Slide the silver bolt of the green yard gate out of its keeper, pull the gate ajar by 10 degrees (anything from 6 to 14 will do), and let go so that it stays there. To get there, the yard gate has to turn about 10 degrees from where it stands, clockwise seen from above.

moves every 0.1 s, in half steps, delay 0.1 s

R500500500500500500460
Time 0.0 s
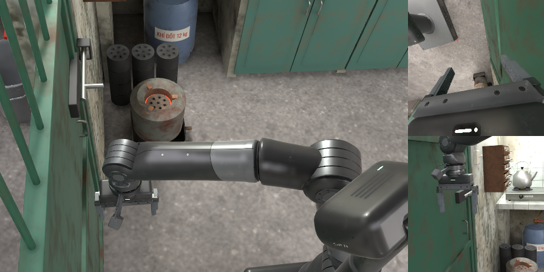C554 R477760378500600500401500488110e575679363

R499500506497502501460
R498500519494508504460
R495502540490516509500
R494504558483522514500
R491506570479526517460
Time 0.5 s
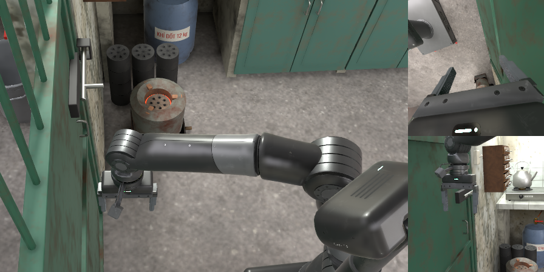C554 R477760384495600495400495495098e575679364

R490504577479528517460
R491504575479530517460
R490504577477530516464
R490504577477528516500
R490504577479528517500
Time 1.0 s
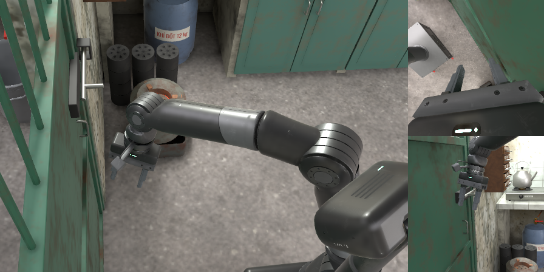C554 R474762404477595479404482523053e576680373

R490502577478530519500
R490504577478530519500
R489502578479528517500
R489500578479528517500
R489502578479530517500
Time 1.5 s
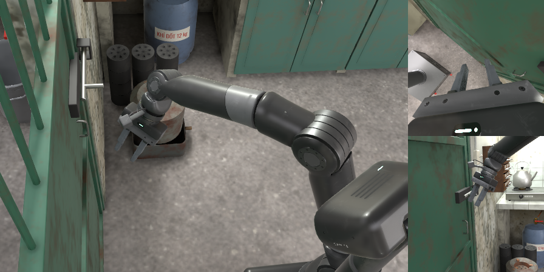C554 R471762424457585470417476551039e575683383

R489502578479530517500
R489502578479528517500
R490500581478528519500
R490502581478528519500
R490502581477530516500
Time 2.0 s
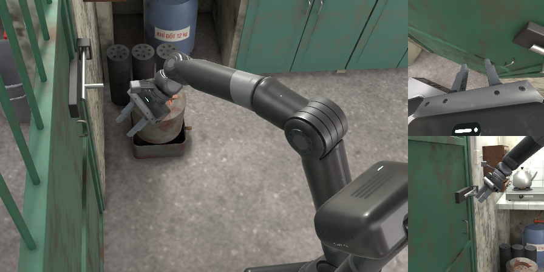C554 R469763445436570469438477575039e574687394

R490500581477530516500
R492500582479528517500e495524540
R492502582479528517500
R492500582478530519500
R493502584478530519500
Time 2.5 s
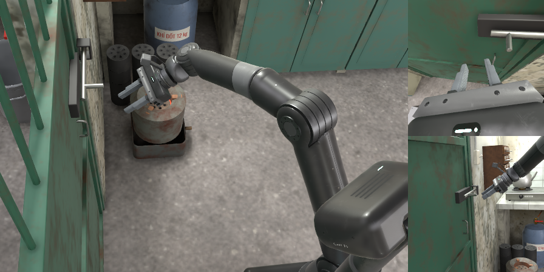C554 R466763466420554475463486592039e573694406

R491502584479530517500
R491500575482526516500
R495500561485522513500
R498500543490516509500
R498500523493508506500
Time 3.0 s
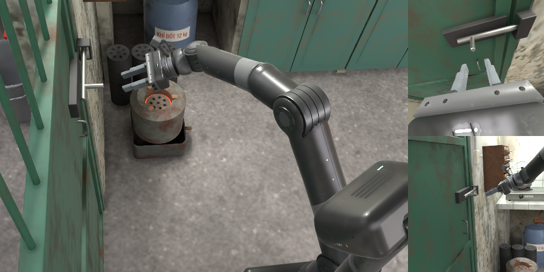C554 R465764485409539488486498599039e573701416

hold
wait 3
R500498500
hold
R500498500
hold
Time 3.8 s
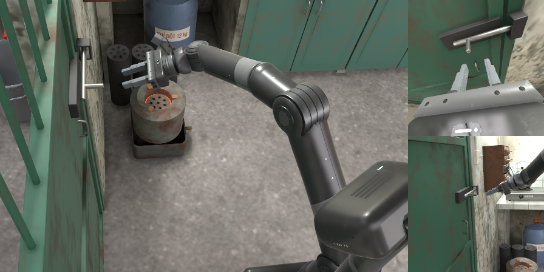C554 R465764487408537489488500599039e573703418

hold
R496498498
R488502492
R476506485
R461512480
R446512478
R436510476
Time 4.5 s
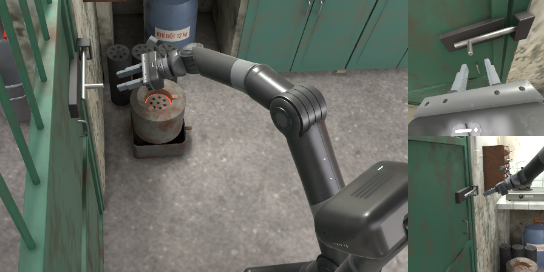C554 R460765485408537489488500599039e571703418

R436506480e460522495
R445504486
R458504492500500500461
R471498496
R482498496
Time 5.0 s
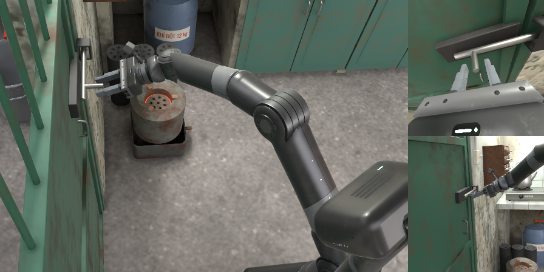C554 R445767481408538489488500599039e563709417

R492500499
hold
hold
hold
hold
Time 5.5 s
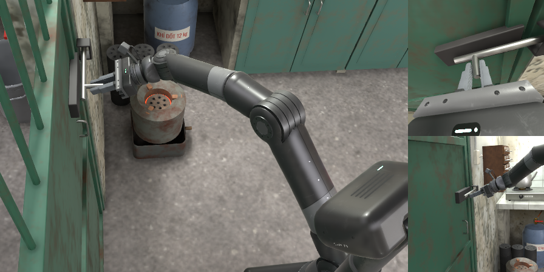C554 R443767480408537489488500599014e561710417

R500498500500500500500
hold
hold
R502498490
R503498477
R505498459
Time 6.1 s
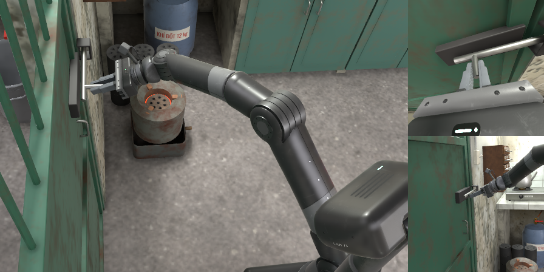C554 R443767479408537488487500599014e561709417

R507498446
R507498444
R507498450
R505498465
R503498477
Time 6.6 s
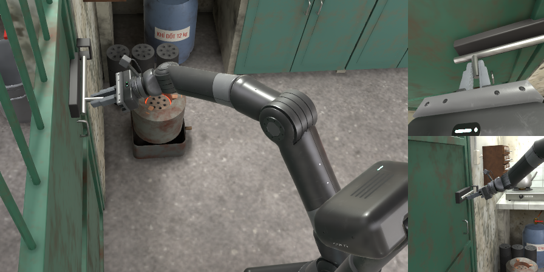C554 R444767467408537488487500599014e565702411

hold
hold
hold
R508498497
R521498498500502500500
R542498499500506500500
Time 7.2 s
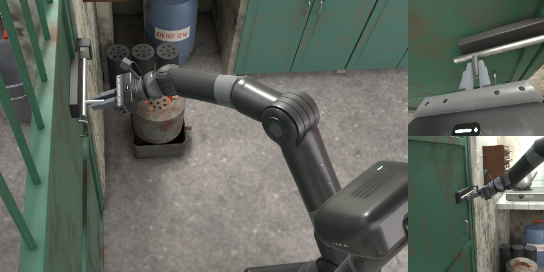C554 R445767465408537488488500599014e566701410

R561500501500508500500
R574500500501508498500
R579500500499510497500e541462472
R580500498498510499500e540464470
R580500496500510500500
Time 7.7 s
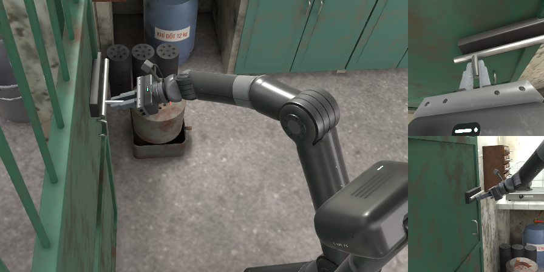C554 R461767466407537495494500600014e575693406

R579500496500510500500
R577500495500510500500
R564500494500508500500
R548500495501506498526
R526500496
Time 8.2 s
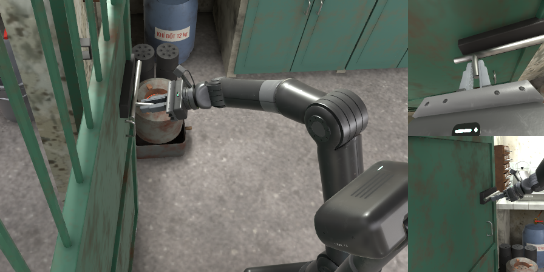C554 R481766466407537503503500600014e586685399

R510500498498502499500
R503500499
hold
hold
hold
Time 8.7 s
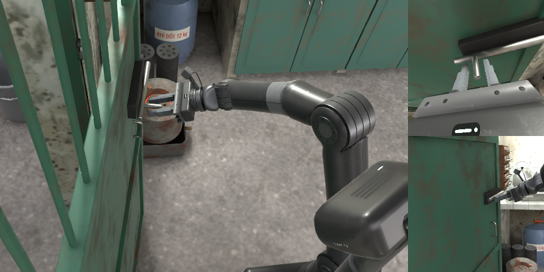C554 R485766465407537504505500600039e587684397

hold
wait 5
R510496498
R523492497
R545482498
R562474499
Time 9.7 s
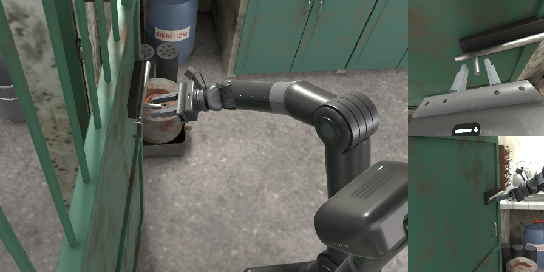C554 R488766465407538504505500600040e589683396

R571470497
R571470497
R565474496
R555478498
R540484498
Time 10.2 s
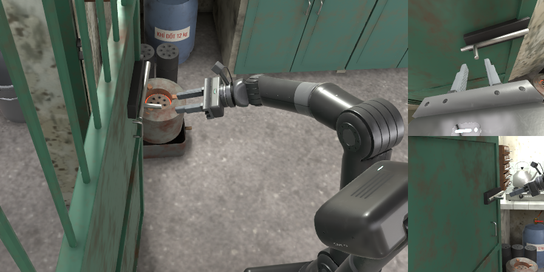C554 R506758464407537505505500600040e597678389

R525488498
hold
R502498501
hold
hold
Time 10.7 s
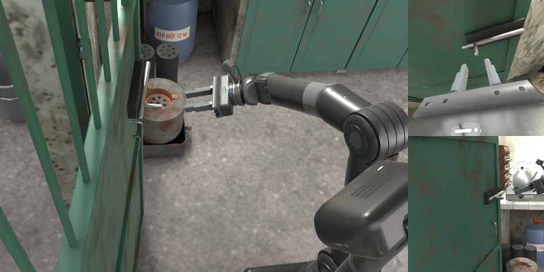C554 R510756464407538504505500600040e600677386

hold
hold
hold
hold
hold
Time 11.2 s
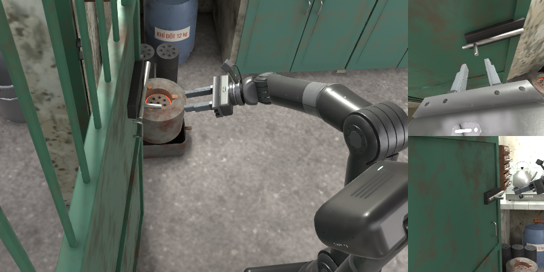C554 R510756464407538504505500600040e600677386

hold
hold
hold
hold
hold
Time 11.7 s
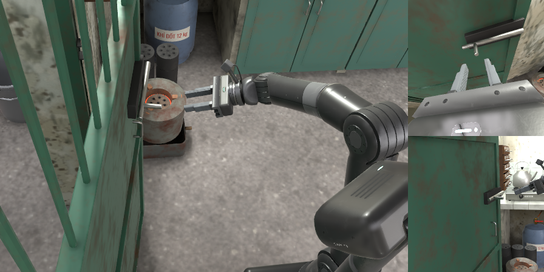C554 R510756464407538504505500600040e600677386

done
